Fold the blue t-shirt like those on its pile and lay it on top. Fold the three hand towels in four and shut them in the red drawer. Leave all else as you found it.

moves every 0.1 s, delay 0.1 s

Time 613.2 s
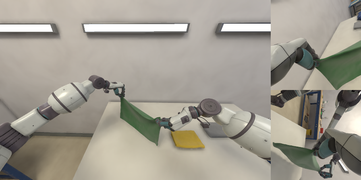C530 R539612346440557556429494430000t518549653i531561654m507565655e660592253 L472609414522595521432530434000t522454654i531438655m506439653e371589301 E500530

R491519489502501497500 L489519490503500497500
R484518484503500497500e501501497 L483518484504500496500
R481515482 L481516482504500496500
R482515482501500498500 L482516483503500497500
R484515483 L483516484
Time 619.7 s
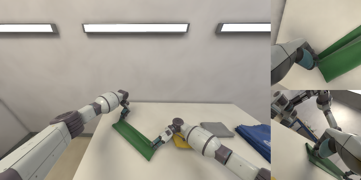C530 R535672343433572483444436447000t517549653i530561654m507566655e630622275 L468673411456579458444439444000t521454654i529437655m506439653e419593326 E500530

Rt504487500i500518501m499513500 Lt500510500i501489499m500484501
Rt506485501i500518499m500512500 Lt500513501i500484499m500486502
Rt502491501i500509500m500505501 Lt500508501i500489500m500494501
R500500500500500501500t500498501i500502500 Lt500502500i500495500
Rt499501500i500498500m500499500 L500500500499500500500i500501501
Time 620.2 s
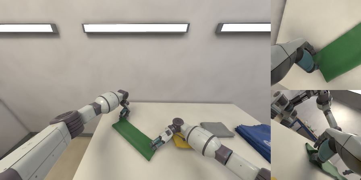C530 R535672343433572483444436447025t522535653i530582654m506581654e630622275 L468673411456579458444439444025t521464653i530419654m506420655e419593326 E500530

Ri500498500
Rm500499500 Li500501500
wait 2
R503499504501500499500 L503499503501500499500
R507497508501500498500 L507497506502500498500
R511494511502500497500e505490507 L510494509504500496500
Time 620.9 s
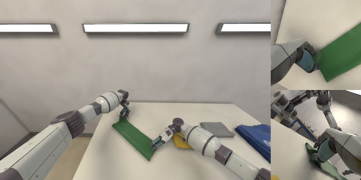C530 R535672344433572483445436446022t521537653i530580654m506579655e630622275 L468673412456579457443439444023t521464653i530421654m506420655e420593327 E500530

R513492512503500496500 L510492509505500495500
R512489510503502494500 L509489506506500494500
R509486507503504491500 L507485502507500492500
R506482505503505490500 L505483499508500491500
R505479504502506489500 L504480498509500491500
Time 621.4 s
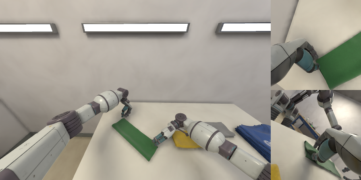C530 R541668349440579489437445445022t521537653i530580654m506579655e634616276 L473667415465587466438451439023t521464653i530421654m506420655e416593325 E500530

R504477503502507489500 L504477498509500491500e469499489
R503477502502506490500 L503476498508500491500e471498489
R502479502502505492500 L501478499507500492500
R501484501501504495500 L500484499505500494500
R500491500 L500492499
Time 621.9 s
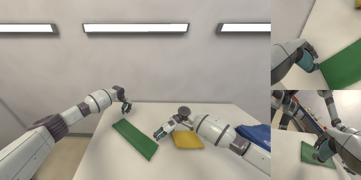C530 R544656351456590498422461451022t521537653i530580654m506579655e643606275 L476656416479596481432471433023t521464653i530421654m506420655e401593320 E500530

R500497500500500500500
R500500501500500500500
hold
Rt500498500i500502500m500502500 L498499500500500499500t500502500i500498500m500498500
R498500498500503499500t500494500i500506500m500506500e504495498 L494496496501499498500t500506500i500494500m500495500
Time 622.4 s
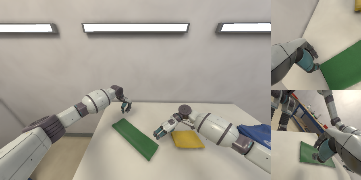C530 R544654351458591499420462452022t521537653i530580654m506579655e643605275 L476654415481597482431474433023t521464653i530421654m506420655e399593319 E500530

R496501496499507497500t500493500i500507500m500507500 L488492491503498498500t500507500i500493500m500493500
R494500493499511496500 L481486486504496497500
R492502491499514495500 L475483482505495495500
R491502491499516494500 L472482480506495494500
R491502491499516494500 L472483480506495494500
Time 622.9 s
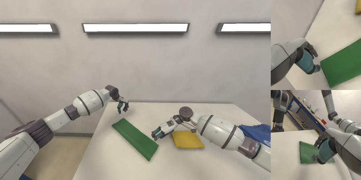C530 R542655349464593504412467466036t521530653i530587655m506586655e647602271 L469648410487598488433482428037t521471653i530413654m506413655e386594311 E500530

R491502492499516494500 L472485480505495495500
R492502493498516495500 L473486479505495495500e463495469
R492503494498516495500 L473488479505495495500e464493467
R492503495499516495500 L472490478505495495500
R491503495498515496500 L471491478505494495500
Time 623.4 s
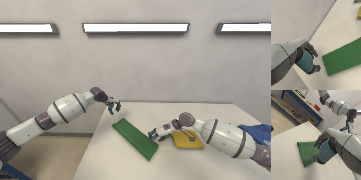C530 R538656346477597509403477495037t521529653i530587655m506587655e652598266 L454640399497600498440497420037t521471653i530413654m506413655e365592294 E500530

R490504495497516497500 L472492477505494496500
R490505495497516497500 L472492477505494497500
R490504496497516497500 L472492478505494497500
R490505496496516497500e498502502 L472493476504494497500
R490506496496516497500 L472493475504495497500
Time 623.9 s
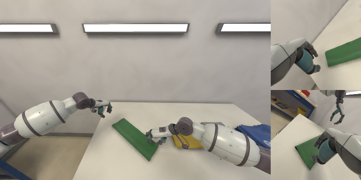C530 R533659344486599509405484525037t521529653i530587655m506587655e653597265 L439635388504600509449510414037t521471653i530413654m506413655e349588274 E500530

R490506497497516497500 L471494475505495497500
R491507497497516497500 L471496475505494497500
R493507497497516496500 L470497474505494497500
R495508498497516496500 L470497474505494497500
R496508499497514497500 L470499472505494497500
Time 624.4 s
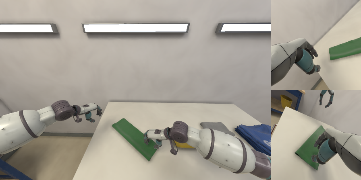C530 R529662342494600505416493554037t521529653i530587655m506587655e650603265 L424632375508598519460521411037t521471653i530413654m506413655e336578252 E500530

R498509500498511498500 L470500472505494497500
R499510500 L470501470505493498500
R500512500500501499500 L469501469505492498500
R501514500 L469501468505492498500
R501514500 L470501468504493499500
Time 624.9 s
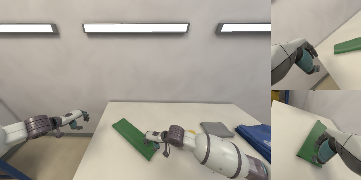C530 R528667341498600502425497567037t521529653i530587655m506587655e647609265 L407632359508595531473532409037t521471653i530413654m506413655e329557230 E500530

R500512500 L475501472503494499500
R500508500 L482500480502496499500
R500505500 L490501490501498499500
hold
hold
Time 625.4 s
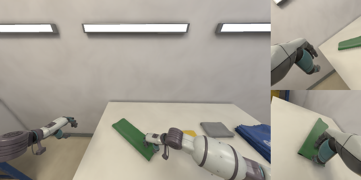C530 R528673342498600502425497566037t521529653i530587655m506587655e646611264 L395632347507592537482538409037t521471653i530413654m506413655e328538220 E500530

hold
hold
hold
R500502500
R500505500
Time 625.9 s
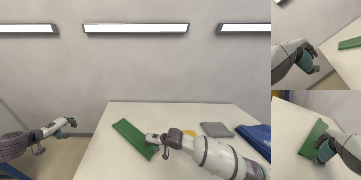C530 R528673342498600502425497566037t521529653i530587655m506587655e646611264 L395632347507593537482538409037t521471653i530413654m506413655e328538220 E500530

R500507500
R500506500
R500506500
R500506500
hold
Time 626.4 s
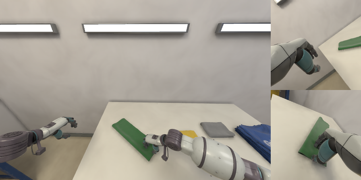C530 R528676342498600502425497566036t521529653i530587654m506586654e645612263 L395632347507593537482538409037t521471653i530413654m506413655e328538220 E500530

hold
Rm500501500
hold
hold
R500504500t501499501
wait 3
Rm500501501
hold
Rt500502500i500499501m500500501
R499505501t500506500i500496500m500496500
R498505502i500495500m500495500
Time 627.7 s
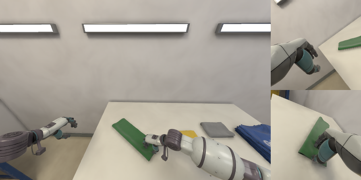C530 R528676342498600502425497566036t521529654i530586655m506586655e645612264 L395632347507593537482538409037t521471653i530413654m506413655e328539220 E500530

R497505502t500506500i500494500m500495500
R497505502t501506500i500495500m500495500
R498505503t501506500i500495500m500495500
R498505503t501506500i500494500m500495500
R497505502t501506499i500495500m500495500
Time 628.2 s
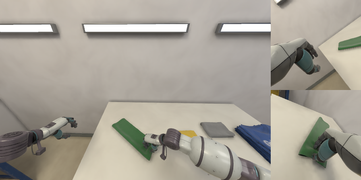C530 R526676343498600502425497566022t521536654i530578655m506579654e644613265 L395632347507593537482538409037t521471653i530413654m506413655e328539220 E500530

R497505502t500507499i500494500m500495500
R497505503i500494500m500495501
R498505503t500504500i500494500m500496500
Rt500499500i500494500m500495500
R500505500i500494500m500495500
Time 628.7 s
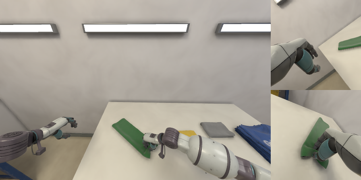C530 R525676344498600502425497566008t521541654i530569655m506570654e642614266 L395632347507593537482538409037t521471653i530413654m506413655e328539220 E500530

Ri500493499m500495500
Ri500493499m500495500
Ri500497499m500494500
Rt501503499m500497499
Rt502517496i500490496m500496497
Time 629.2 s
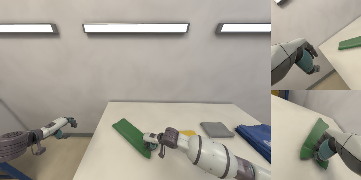C530 R524676345498600502425497566005t521538654i530564655m506565655e642614266 L395632347507593537482538409037t521471653i530413654m506413655e329539220 E500530

Rt504530490i499481492m501492495
Rt505539484i498474488m501489494
hold
Rm501489494
Rt505537484i498476488m501489494
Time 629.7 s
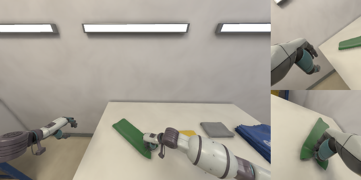C530 R524676345498600502425497566000t521542653i530561654m506563654e642614266 L395632347507593537482538409037t521471653i530413654m506413655e328538220 E500530

R501502500t505538484m501488494
R500496501i498475488e502496503
R498489502e502494505
R496479505501500501500t505538484
R493473506t505539484m502488495
R492473506500500501500
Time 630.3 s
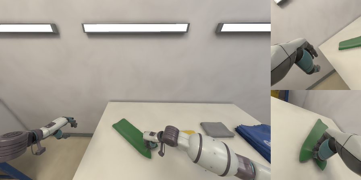C530 R523671345497600503425496566000t521542653i529561654m505562653e642612268 L395632347507593537482538409037t521471653i530413654m506413655e328538219 E500530

R490474508
R488475511m503488493
R487475513499500499500t505540483
R485476514498500498500
R484478515498500498500
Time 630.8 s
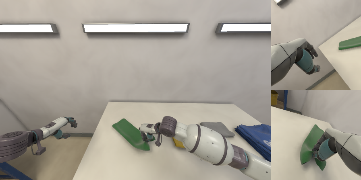C530 R518657350497600502425496566000t521542654i530561654m509562655e639611276 L395632347507593537482538409037t521471653i530413654m506413655e328538220 E500530

R482482515498500498500
R481486516498500497500
R480489517497500496500
R479490519496500495500
R478491520495500495500e469493534
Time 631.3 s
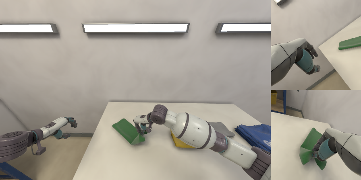C530 R508648359502600498425503566000t521542654i530561654m510562655e627610291 L395632347507593537482538409037t521471653i530413654m506413655e328538220 E500530

R477493521495500495500
R476495521496500494500
R476496520496500494500
R477499520496500495500
R478502520495500494500
